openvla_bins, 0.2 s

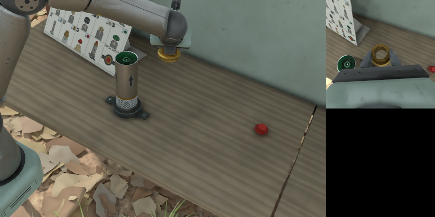R 21 -194 1174, -1 5 100, 100 8 0, 47. Base. Camera 967, 6 -70 -71

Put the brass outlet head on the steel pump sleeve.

97 122 118 129 108 106 78 128 128 128
